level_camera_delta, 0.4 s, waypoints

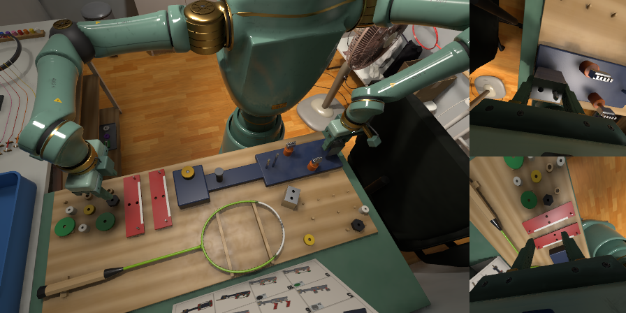R -299 541 220, 0 100 1, -10 0 100, 53. L 358 645 415, -1 100 -1, -96 -1 -28, 52. Base. Camera 733, 3 87 49, 100 -3 0

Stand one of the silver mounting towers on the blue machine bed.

R500500500 L500505499500500500490 B500500500
